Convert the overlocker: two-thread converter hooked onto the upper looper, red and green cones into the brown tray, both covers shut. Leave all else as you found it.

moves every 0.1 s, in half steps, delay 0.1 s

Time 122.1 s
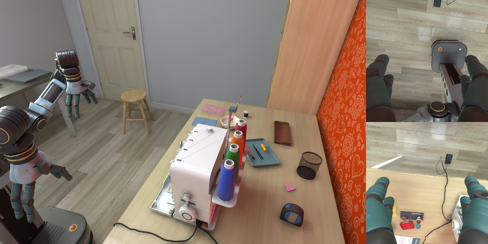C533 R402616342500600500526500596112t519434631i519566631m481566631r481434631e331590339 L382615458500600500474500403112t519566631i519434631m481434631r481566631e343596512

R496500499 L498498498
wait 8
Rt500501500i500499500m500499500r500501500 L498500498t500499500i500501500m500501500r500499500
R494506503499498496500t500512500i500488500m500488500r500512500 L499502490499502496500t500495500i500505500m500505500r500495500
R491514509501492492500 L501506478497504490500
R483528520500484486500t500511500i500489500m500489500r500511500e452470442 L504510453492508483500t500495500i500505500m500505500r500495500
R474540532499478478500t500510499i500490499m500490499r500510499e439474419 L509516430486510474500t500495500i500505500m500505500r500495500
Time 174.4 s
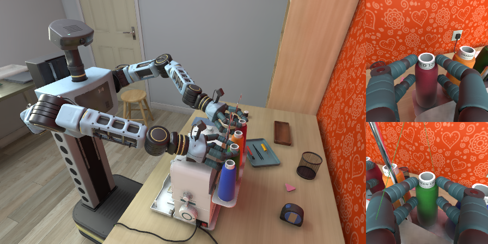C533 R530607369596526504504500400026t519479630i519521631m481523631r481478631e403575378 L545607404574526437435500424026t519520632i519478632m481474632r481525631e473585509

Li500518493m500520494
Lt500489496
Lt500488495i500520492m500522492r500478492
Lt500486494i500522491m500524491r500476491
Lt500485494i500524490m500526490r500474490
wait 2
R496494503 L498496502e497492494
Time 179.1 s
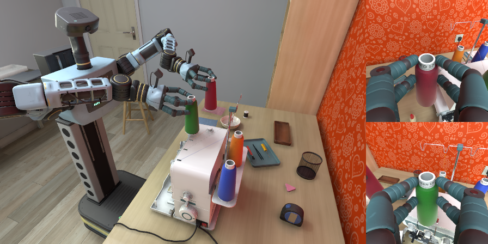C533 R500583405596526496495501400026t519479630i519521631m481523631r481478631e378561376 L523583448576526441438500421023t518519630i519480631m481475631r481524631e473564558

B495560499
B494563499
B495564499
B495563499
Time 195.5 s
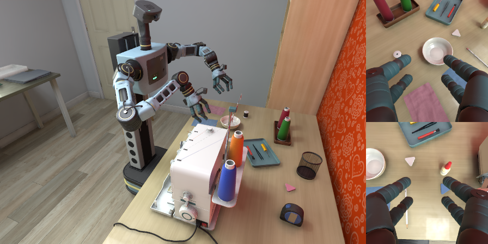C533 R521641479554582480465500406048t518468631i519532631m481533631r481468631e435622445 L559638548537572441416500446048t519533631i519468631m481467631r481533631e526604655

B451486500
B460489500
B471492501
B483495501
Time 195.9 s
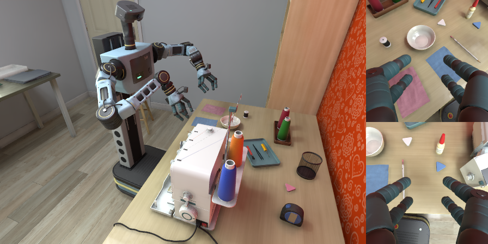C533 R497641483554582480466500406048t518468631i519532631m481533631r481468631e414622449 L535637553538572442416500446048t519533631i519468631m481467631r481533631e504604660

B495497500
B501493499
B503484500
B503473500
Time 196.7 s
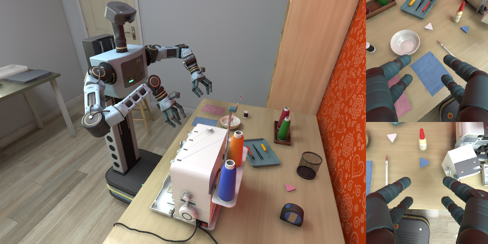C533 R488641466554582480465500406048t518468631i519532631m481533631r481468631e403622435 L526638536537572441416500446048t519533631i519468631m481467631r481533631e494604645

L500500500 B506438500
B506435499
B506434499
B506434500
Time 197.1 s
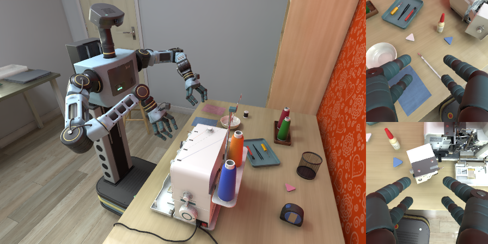C533 R478641440554582480465500406048t518468631i519532631m481533631r481468631e393622410 L516638510537572441416500446048t519533631i519468631m481467631r481533631e483604620

B506434500
B506437500
B505442499
B504447499
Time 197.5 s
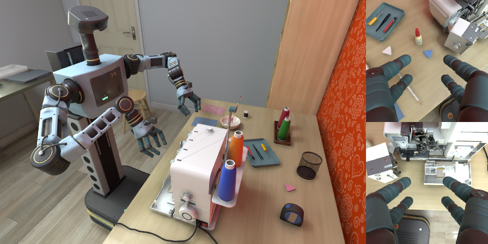C533 R468641416554582480465500406048t518468631i519532631m481533631r481468631e382622383 L506638486537572442416500446048t519533631i519468631m481467631r481533631e473604593

B504453500
B504461500
B503470500
B502480500
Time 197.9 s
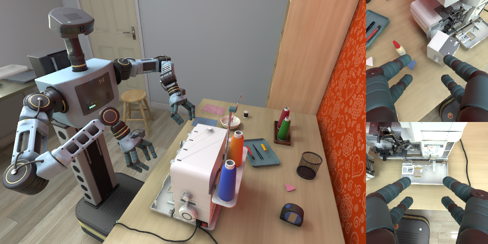C533 R459641394554582480465500406048t518468631i519532631m481533631r481468631e374622363 L497638464537572442416500446048t519533631i519468631m481467631r481533631e465604574

B501490500
hold
hold
hold
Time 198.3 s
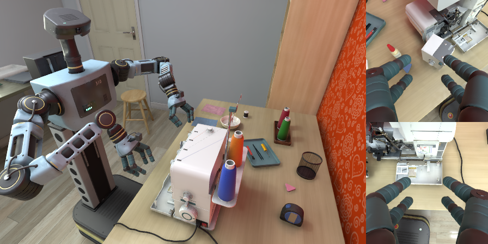C533 R458641391554582480465500406048t518468631i519532631m481533631r481468631e372622358 L496638461537572442416500446048t519533631i519468631m481467631r481533631e463604568

hold
hold
hold
hold
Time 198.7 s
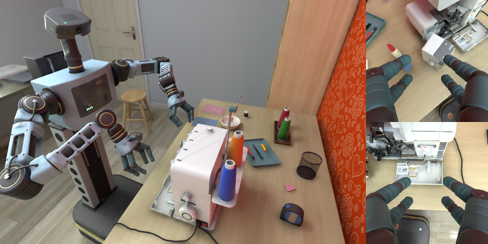C533 R458641391554582480465500406048t518468631i519532631m481533631r481468631e372622358 L496638461537572441416500446048t519533631i519468631m481467631r481533631e463604568

hold
R499508496503500504500t500512500i500488500m500488500r500512500 L500510498t500495500i500505500m500505500r500495500
R501520490503502510500 L499526496498500498500
R505540479506502517500t500508500i500492500m500492500r500508500 L503556490496500497500t500495500i500505500m500505500r500495500
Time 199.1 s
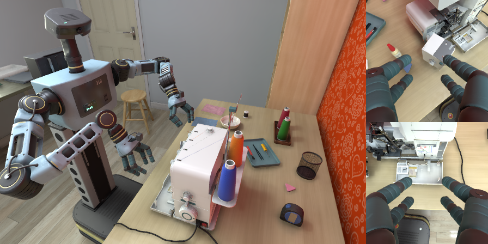C533 R458642391553583481465500406038t518473631i519528631m481528631r481472631e372622358 L496639461537572441416500446045t519530631i519470631m481469631r481531631e463604568

R508556471509502525500t500505499i500492498m500492498r500508498 L504584485493500495500t500495500i500505500m500505500r500495500
R509568464512502529500t500502500i500497500m500497500r500503500 L505604479491500495500t500495500i500505500m500505500r500495500
R509572462512504531500t500506499i500491498m500491498r500509498 L500612472491500495500t500495500i500505500m500505500r500495500
R507574465510504529500t500500501i500500501m500500501r500500501 L491592459t500495500i500505500m500505500r500495500
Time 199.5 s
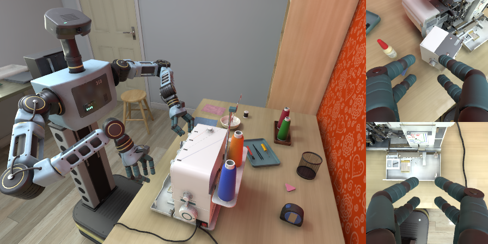C533 R460652386540590485464500407023t518480631i519519631m481520630r481481630e373623359 L498653458539569439416500446033t519524631i519475631m481475631r481525631e463609567

R508570469510504527500m500501501 L479562444t500495500i500505500m500505500r500495500
R507564477507502519500 L470532437498500498500t500495500i500505500m500505500r500495500
R504558483506502513500t500499500 L465514436t500495500i500505500m500505500r500495500
R501550492i500501500 L465504436t500495500i500505500m500505500r500495500
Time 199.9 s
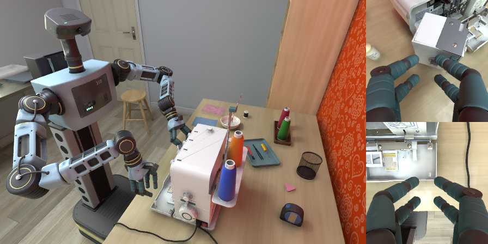C533 R461664381526596489462500407022t518480632i519519631m481519631r481481631e376625361 L495663449540567437416500446021t519518631i519481631m481480631r481520631e465618560

R501544496 L467498436t500495500i500505500m500505500r500495500
R502540500 L475498433t500495500i500505500m500505500r500495500e521522433
R502540500 L483498434t500495500i500505500m500505500r500495500e519518431
R500536500 L490498443t500495500i500505500m500505500r500495500
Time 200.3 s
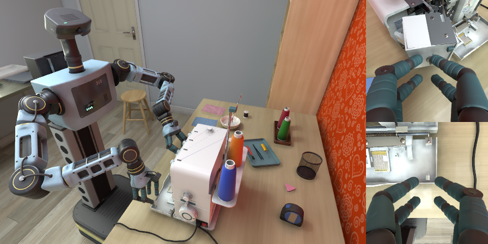C533 R461671380524597490462500408023t518480631i519519631m481520631r481481631e376627362 L490663439540567437416500446011t519513631i519486631m481485631r481515631e468623550

R500530500 L496498454t500495500i500505500m500505500r500495500
R498520500 L498498466t500495500i500505500m500505500r500495500
L499498476t500496500i500504500m500505500r500495500
L500498486i500505500m500505500r500495500
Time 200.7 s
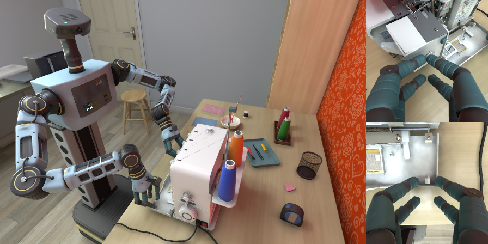C533 R462677380524597490462500408023t518480631i519520631m481520631r481481631e376629363 L489664430540567437416500446000t519506631i519492631m481491631r481509631e470625541

Lt500495498i500507497m500506497r500493497
Lt500494498i500508497m500507497r500492497
Lt500495498i500506497m500506497r500494497
Li500505498m500505498r500495498
hold
Rt500506500i500495500m500495500r500505500 L492498501t500496498
L480498503
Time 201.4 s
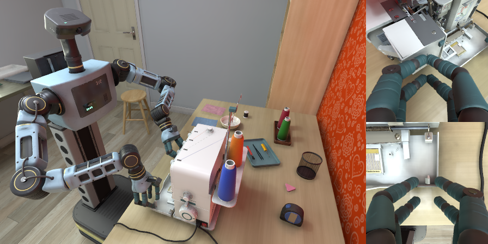C533 R462677380524597490462500408023t518480631i519519631m481520631r481481631e376629363 L489663428540567437416500446000t519505631i519493631m481493631r481506631e470626539

Ri500495500m500495500r500505500 L458502500500496500500i500505498r500496498
Rt500506500i500495500m500495500r500505500 L434510492500492500500t500497498
Rt500506500i500495500m500495500r500505500 L421516482500486500500i500504498e500518458
Rt500506500i500495500m500495500r500505500 L421520470498482500500m500504498e532458425
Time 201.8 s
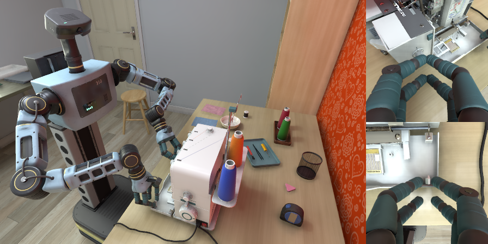C533 R462677380524597490462500408010t518488631i519514631m481514631r481487631e376629363 L482664428542567438417500444000t519505631i519493631m481494631r481506631e469628538

Rt500506500i500495500m500495500r500505500 L431524467498478498500e552402392
Rt500505500i500499500m500495500r500505500 L439532466497472496500e545388367
Rm500495500r500505500 L441538463499468496500t500497499i500504498e513426353
R500490502t500503498i500495498m500496498r500503498 L448538460497470496500e489470370
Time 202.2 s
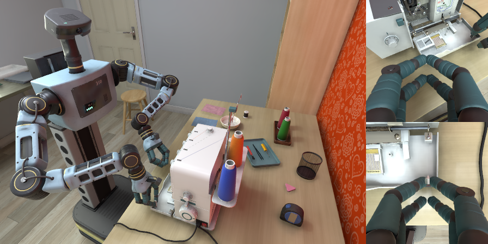C533 R462677380524597490462500408001t518494632i519511632m481508631r481492631e376629363 L470669421550565443425500433000t519505631i519493631m481493631r481506631e475618522

R504480499t500506497i500488495m500492496r500508496 L460536457498476498500r500496498e474504396
R510464497t500510494i500482491m500486492r500514492 L481532460e476504426
R516454496i500482492 L498528468t500498499e485490449
R518452496t500511495m500486493r500514493 L511522476e492486467
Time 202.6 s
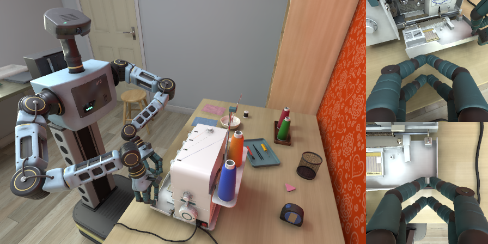C533 R463673380524597490462500408000t518495631i519509631m481506630r481494630e377628363 L465675414558564450435500424000t519505631i519493631m481493631r481506631e473615503

R520458495 L520516481
R514472496 L526508484
R508482499 L529504488500500500500i500503498
L527502490
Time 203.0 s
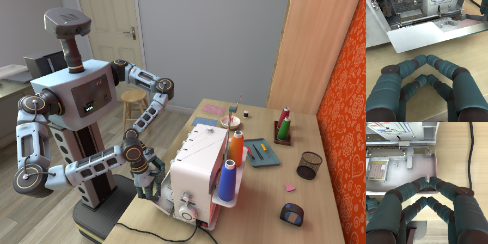C533 R466667378524597490462500408000t518495631i519509631m481505630r481494630e380626363 L468678411558564450435500424000t519506631i519493631m481493631r481506631e472613499

L525502491r500497498
L517500494m500503498
L510500499
hold
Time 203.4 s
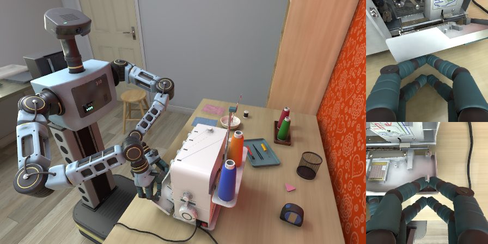C533 R466667378524597490462500408000t518495631i519509631m481505630r481494630e380626363 L472679409558564450435500424000t519506631i519493630m481494630r481507630e472613499

hold
R498500502t500509496i500484493m500488494r500512494
Rt500504498i500493497m500494497r500506497
Rt500499500i500501500m500501500r500499500
Rt500497500i500503500m500503500r500497500
Rt500496500i500504500m500504500r500496500
Rt500488499i500510499m500509500r500491500
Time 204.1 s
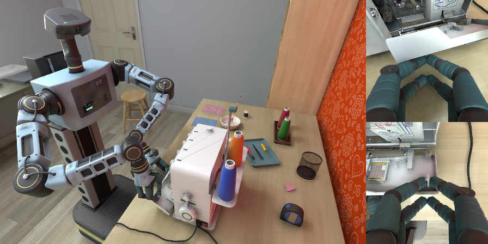C533 R466667378524597490462500408002t518493631i519511632m481508630r481492630e380626363 L472679409559564450435500424000t519506631i519493630m481493630r481506630e472613499

Rt500490500i500507500 Lt500498499
Ri500504500m500507501r500493501
hold
R500490502i500499500
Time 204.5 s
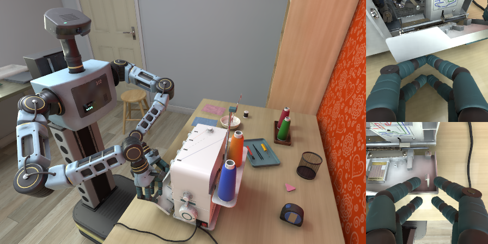C533 R466667378524597490462500408019t518483631i519518631m481516631r481484631e380626363 L473679409558564450435500424000t519506631i519493630m481493630r481506630e472613499

R500476502
R488454500497498494500
R467434496494498487500
R442426491491496477500 L500490500
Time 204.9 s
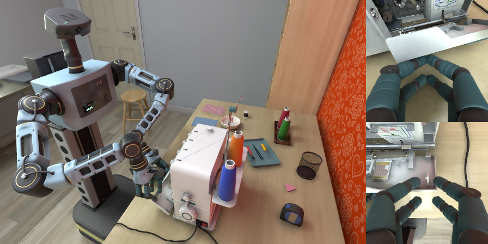C533 R466664378525596490462500408019t518483631i519517631m481517631r481483631e380625362 L473679409558564450435500424000t519506631i519493630m481493630r481506630e472613499

R422430490488496471500 L502480500t500499499i500502499
R424444492488496473500 L510466497
R439460496491496479500 L518452496
R464478499 L527446492t500498499i500503499
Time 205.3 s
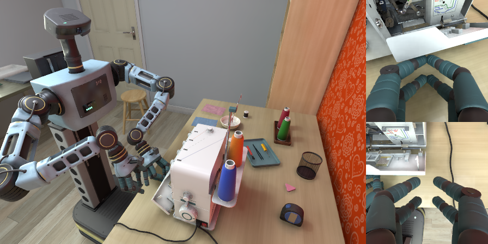C533 R454651376540590484464500407019t518483631i519517631m481517631r481483631e365620356 L473675408558564450435500424000t519506630i519493630m481493630r481506630e472611499

R482490500497498494500 L533444490
L537452487
L537460487
L533470488
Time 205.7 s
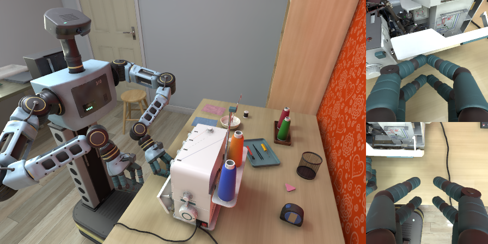C533 R451649376544588483465500406019t518483631i519517631m481517631r481483631e358617354 L479667406558564450435500424000t519506630i519493630m481493630r481506630e474606501

L525480491
R500498502 L519486493
L516488496
L512492498
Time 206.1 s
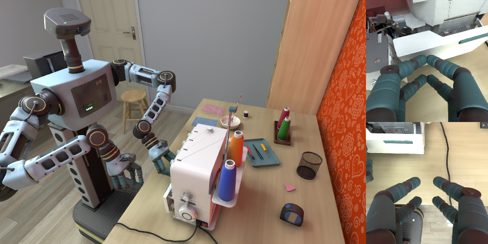C533 R451649376544588483465500406019t518483631i519517631m481517631r481483631e358617354 L483663404558564450435500424000t519506630i519493630m481493630r481506630e474604501

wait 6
R499498504
hold
L499498504
hold
R500498502
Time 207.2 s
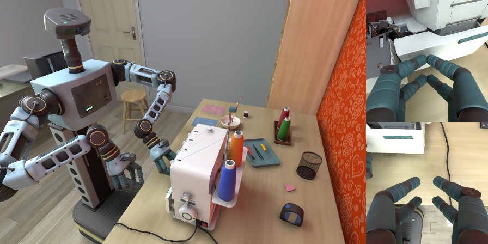C533 R451649376544588483465500406019t518483631i519517631m481517631r481483631e358617354 L485663404558564450435500424000t519506630i519493630m481493630r481506630e474604501

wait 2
L495496507t500501500i500500499m500500499r500500499
L486488516t500509501i500492501m500492501r500508501
L470476530502504502500t500517501i500484501m500484501r500516501
L454462546503506504500t500517501i500484501m500484501r500516501
